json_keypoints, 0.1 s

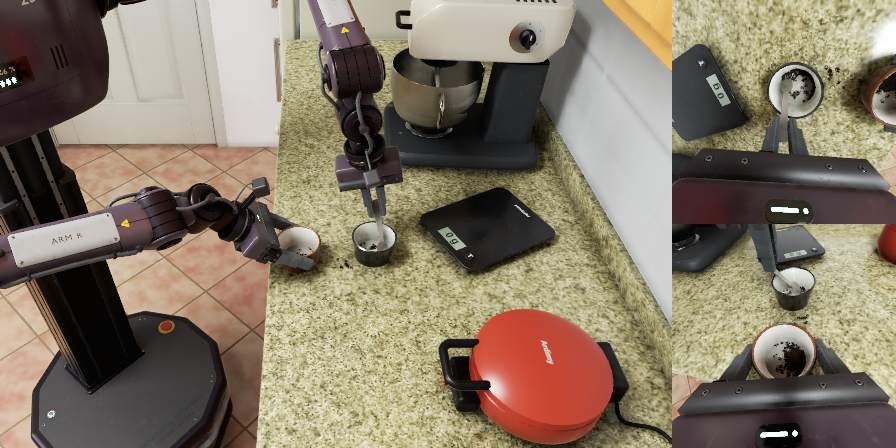R 453 226 35, 43 66 -62, 84 -54 0, 83. L 525 360 77, 14 16 -98, -74 -64 -21, 11. Camera 962 -299 762, -46 57 -68, 77 64 2
{"right": {"points": [401.3, 146.5, 108.8, 409.4, 253.9, 35.0, 495.8, 198.0, 34.9]}, "left": {"points": [508.3, 341.2, 194.4, 513.5, 350.2, 73.9, 536.6, 370.1, 80.4]}}

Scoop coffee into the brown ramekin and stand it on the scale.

{"right": {"points": [401.2, 146.4, 108.8, 414.8, 250.3, 35.1, 490.4, 201.5, 35.1]}, "left": {"points": [508.0, 346.0, 194.2, 521.1, 357.1, 75.0, 537.7, 367.6, 79.5]}}
